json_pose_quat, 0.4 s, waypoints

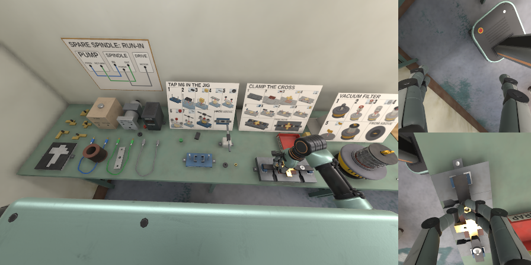R 355 -394 941, 0 0 -100, 98 -18 0, 0, tips 0 -8 146, 12 9 146, -12 9 147. L 108 330 832, 0 0 -100, -64 -77 0, 126, tips 0 75 145, 12 -74 147, -12 -74 147. Base. Camera 120 2 1609, 54 2 -84, 3 -100 0
{"right": {"position": [0.355, -0.394, 0.941], "rotation": [0.003, -0.767, -0.641, -0.001], "gripper": 0.000, "thumb": [0.000, -0.008, 0.146], "index": [0.012, 0.009, 0.146], "middle": [-0.012, 0.009, 0.147]}, "left": {"position": [0.108, 0.330, 0.832], "rotation": [0.000, 0.940, -0.342, 0.000], "gripper": 0.126, "thumb": [0.000, 0.075, 0.145], "index": [0.012, -0.074, 0.147], "middle": [-0.012, -0.074, 0.147]}, "base": [0.000, 0.000, 0.000]}

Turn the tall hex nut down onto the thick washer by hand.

{"right": {"position": [0.358, -0.392, 0.940], "rotation": [-0.001, -0.966, -0.258, 0.000], "thumb": [0.000, 0.002, 0.141], "index": [0.012, 0.002, 0.144], "middle": [-0.012, 0.001, 0.143]}}
